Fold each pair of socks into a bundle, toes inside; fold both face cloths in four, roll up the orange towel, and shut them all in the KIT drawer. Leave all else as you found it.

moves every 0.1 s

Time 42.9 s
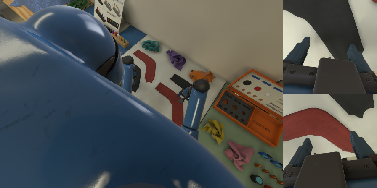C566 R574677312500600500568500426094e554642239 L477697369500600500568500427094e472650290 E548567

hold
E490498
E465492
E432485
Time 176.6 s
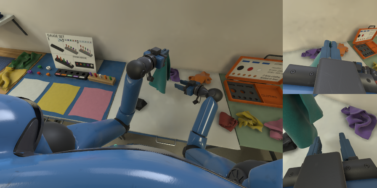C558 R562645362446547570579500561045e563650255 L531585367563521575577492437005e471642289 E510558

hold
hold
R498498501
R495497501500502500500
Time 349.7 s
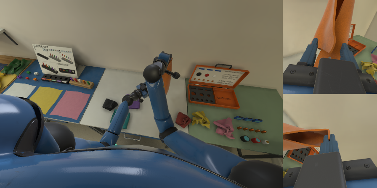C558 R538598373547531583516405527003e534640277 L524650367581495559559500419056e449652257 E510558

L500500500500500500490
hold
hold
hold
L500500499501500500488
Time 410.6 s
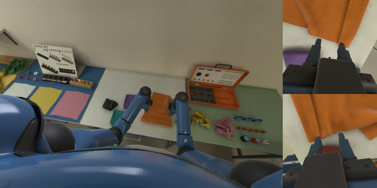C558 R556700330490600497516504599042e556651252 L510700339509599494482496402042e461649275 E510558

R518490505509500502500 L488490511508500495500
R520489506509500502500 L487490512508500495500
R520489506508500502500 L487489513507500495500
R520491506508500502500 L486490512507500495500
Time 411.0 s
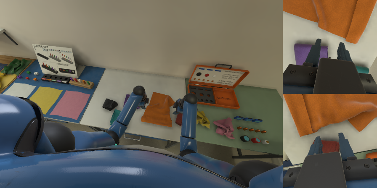C558 R565695333486598512516490598042e557651249 L504695345517598507482510402042e457650271 E510558

R520492506508500502500 L487491512507500496500
R517493504506500502500 L489493510505500497500
R513494503504500501500 L491495507504500497500
R509496503503500501500 L494496505503500498500
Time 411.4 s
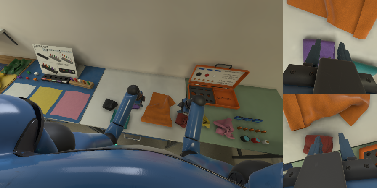C558 R573692335484596521517481597042e558651248 L499692349523596515483519403042e454651268 E510558

R506497502502501500500 L496498503
L498499502501500499500
R500500500500500500500
L500500500500500500500
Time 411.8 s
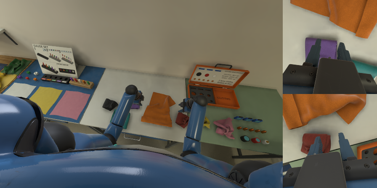C558 R574691336483596523517480596042e559651248 L498691350524596516483521404042e454651268 E510558

hold
hold
R500500501500502500500 L501500500500499500500
R500501501500504501500 L502501502500497499500
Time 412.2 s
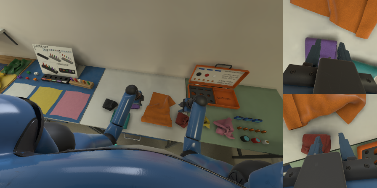C558 R574691336484596524519480596042e559651248 L498691350524596517484521403042e454651268 E510558

R500503503499508501500 L504503505499495499500
R500504504498512501500 L505504506499494498500
R500504506498515502500 L507504508499492497500
R500505507498517503500 L508504510499490497500
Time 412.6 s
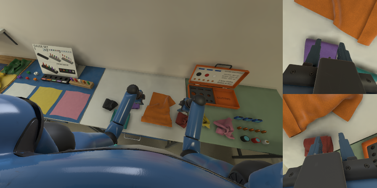C558 R574693338486596524538483591042e559651249 L501693353526595518496519402042e455651270 E510558

R499506507498517503500 L508504510500490498500
R499506506498517502497 L508505509500491498497
R500505506498518502497 L508505509499491497497
R500505506498518502500 L508505509499490497497
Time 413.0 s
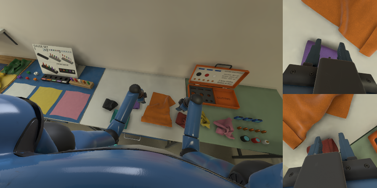C558 R574696341489596524562488577042e559651251 L504696358526594520511518402042e456650273 E510558

R500505506497517502500 L508505509499490497500
R499506507497517503500 L508505509499491497500
R499506507498518503500 L508505510500491497500
R500506506498518502500 L508505510500490497500
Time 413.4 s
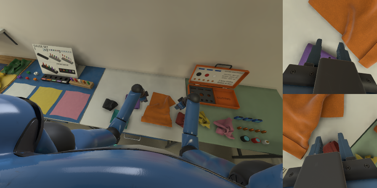C558 R574698344491597523579493561039e559650253 L508698361527593523524517404039e458649275 E510558

R500505506498517502500 L508505509499490497500
R500505506498517502500 L508505509499490497500
R499505506498517503500 L508505509499490497500
R499505506498517503500 L508505509499491497500
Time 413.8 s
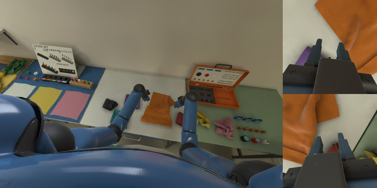C558 R574701347493597522594499535039e559650256 L512701366528592526541513410039e460648278 E510558

R500505506498518502500 L508504510500491497500
R500506506497518502500 L507505510500490497500
R499506506497517503500 L507505509499490497500
R499505506498517503500 L508505509499491497500
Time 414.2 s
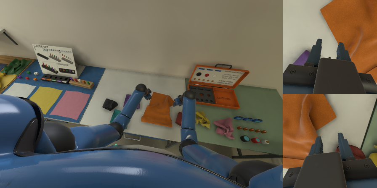C558 R573704350495598519600503508039e560649260 L515703371528591529555510417039e462647282 E510558

R499505506498517502500 L508505509499491497500
R499506506498517502500 L508505509499490497500
R499505506498518502500 L508504510499490497500
R500505506498518502500 L508505509499490497500
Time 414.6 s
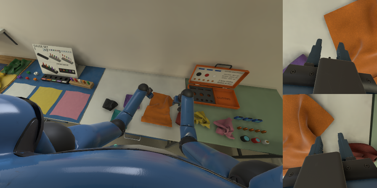C558 R573706352497598517598506484039e560648264 L518705374527591532566506425039e465645285 E510558

R500505506498517503500 L508505510500490497500
R499505506498517503500 L507505510500491497500
R499505506497517502500 L507504509499491497500
R499506506497517502500 L508505509499490497500
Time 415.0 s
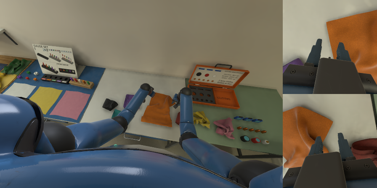C558 R573709356498599514589508455039e560646268 L522708379527590535578502437039e468643289 E510558

R499505506498518503500 L508505509499490498500
R499506505498518503500 L508505509499491497500
R499505506498517502500 L507505509499491497500
R499505506498517502500 L507505509499490497500
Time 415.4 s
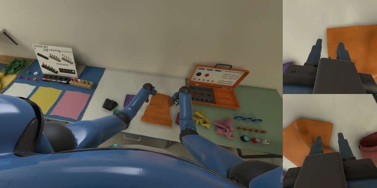C558 R572711358497599511575510435039e561644273 L525710383525589537585498447039e471639294 E510558

R499505506498517502500 L508504510500490497500
R499505506498517502500 L507505509500491497500
R499505506498516502500 L507504508499492498500
R499504505498513502500 L506503507499493498500
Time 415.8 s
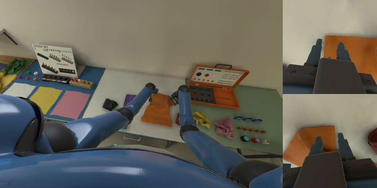C558 R572714361497600509555509417039e561641278 L529712387523589540591494460039e476635299 E510558

R500502503499509502500 L504502505500494498500
R500501501500506501500 L502501503
L501500501500499500500
hold
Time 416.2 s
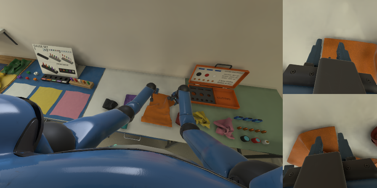C558 R572715361496600508546509412039e562641279 L530713389522589541594492465039e477633301 E510558

hold
hold
R500503501 L499504500
R500507500 L499507500
R500509500 L500509500
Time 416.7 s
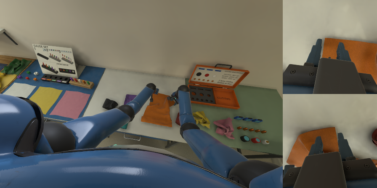C558 R572716361496600508547509412039e562640280 L530715389522589541593492465039e478632302 E510558

R500510500 L500511499
R500509500 L500510499
R500508500 L500507500
L500504500
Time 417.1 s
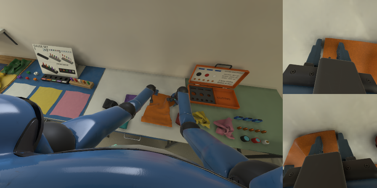C558 R572720362496600508547509412039e562639281 L530719389523589541593492465039e479630305 E510558

R500502500
hold
hold
R499502500500500501497 L500502499499500500497
R499502501501500501500 L501502499499500499492
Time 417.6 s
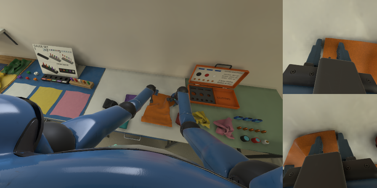C558 R572720362496600508547509412039e562639282 L530719389523588541593492465039e480630305 E510558

R499502502 L502502499499501498500
R498503503502500501500 L503502499499501498492
R498503504503500502500 L503502499
R497503505503500502500 L502502500499501499496
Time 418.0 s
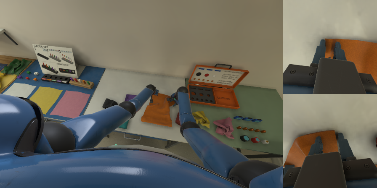C558 R572720363495599509547511412040e562640282 L531719389525588540593489465023e480629306 E510558

R497503506503500502500 L503502500499502498500
R497503506504500502500 L502503500499501498494
R497503506504500502500 L502503500499501498500
R497503505503500502490 L501502500499501498496
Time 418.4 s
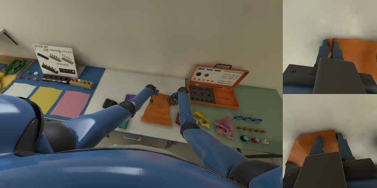C558 R571720363494599512546514412037e562640281 L532719389529588538592486463013e479629306 E510558

R497503506503500502490 L502502500499501499500
R498503505503500502490 L502503500499501499497
R498503505504500502490 L502502500499501498500
R497503505504499502490 L501502500499501498500
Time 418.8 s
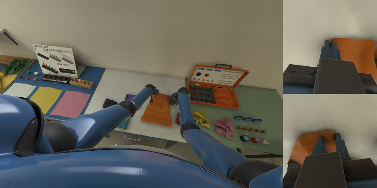C558 R571720364492599515545517413028e562641280 L533719389531587537591484462005e479629307 E510558

R498503504 L501503500
R498503504502500502490 L501502500499501499500
R499503503502500501491 L501502499499501499490
R499503502501500501491
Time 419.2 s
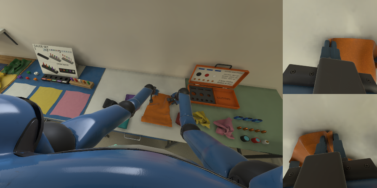C558 R570720365490598517545520413019e562641279 L534719388534587536590481461004e479629307 E510558

R499503502501500501491
R499503503501499500493
R500502501500499500495
R500502501500500500495
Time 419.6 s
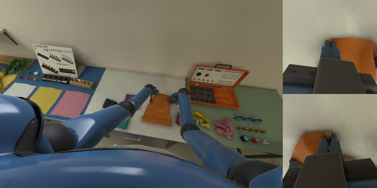C558 R570720365490598518546521414006e562641279 L534719388534587536590481461004e479629307 E510558

hold
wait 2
R500502500500500500490
hold
hold
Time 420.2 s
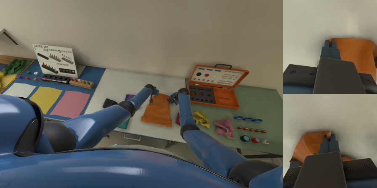C558 R570720365490598519546521414005e562641279 L534719388534587536590481461004e479629306 E510558

R500501500500499500500
R500500500500498499500 L499500500
R499497501500496499500 L497498499500499500500
R499494503501494498500 L496496498
